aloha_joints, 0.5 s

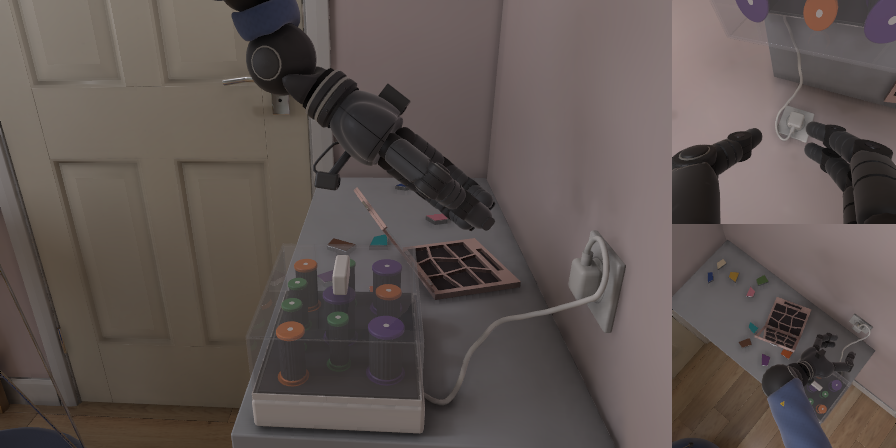R joints 116 32 -121 104 -70 -39 70, 969 -266 213, 76 -31 -57, 16 94 -31, 56, tips 0 -40 177, 15 38 178, -15 39 178. Torso joints 570. Base. Camera 833 -799 441, -2 91 -41, 100 0 -3
[2.024, 0.565, -2.116, 1.819, -1.226, -0.677, 1.222, 0.37, 0.000, -0.040, 0.177, 0.015, 0.038, 0.178, -0.015, 0.039, 0.178, 0.570, 0.000, 0.000, 0.000]

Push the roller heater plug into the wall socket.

done
